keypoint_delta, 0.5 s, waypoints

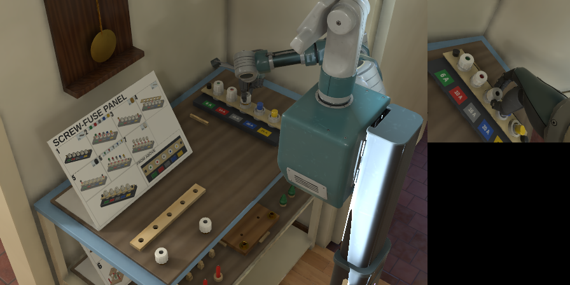R 111 1205 1574, -1 100 0, 30 0 96, 28, tips 15 25 124, 23 68 125, 6 68 124, -10 43 56, -22 42 51. Base. Camera 1309, 0 67 74, 100 0 0

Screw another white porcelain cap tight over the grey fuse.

R498500502491501524514501473t503520495i499491498m499493498r500500500l501499501 B500500500
